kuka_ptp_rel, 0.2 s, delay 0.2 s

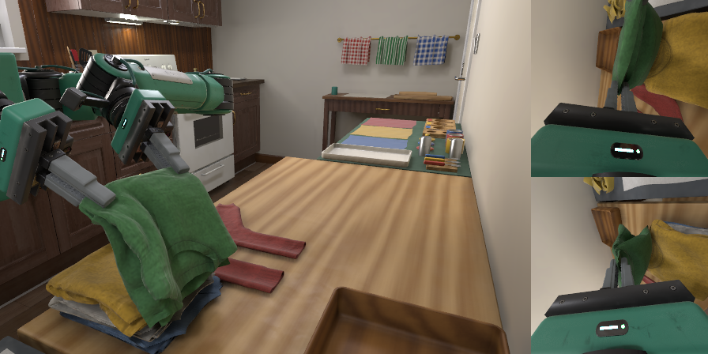R joints 111 34 -104 125 -134 70 8, 595 -53 195, 80 21 -56, -58 0 -82, 7. L joints 89 39 -79 127 41 -82 -8, 597 82 193, 80 -20 -56, -58 -1 -82, 8. Torso joints 501. Base. Camera 936 -319 352, -41 85 -32, 90 43 -1

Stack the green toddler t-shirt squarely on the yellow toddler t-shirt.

R: PTP_REL {A1 -0.92, A2 -0.21, A3 -0.46, A4 1.46, A5 -0.56, A6 1.13, A7 1.25}
R: GRIP(4.2)
L: PTP_REL {A1 -0.12, A2 0.22, A3 -1.37, A4 1.26, A5 0.08, A6 -0.20, A7 1.64}
L: GRIP(7.7)
SET_torso({t1 -1.1})
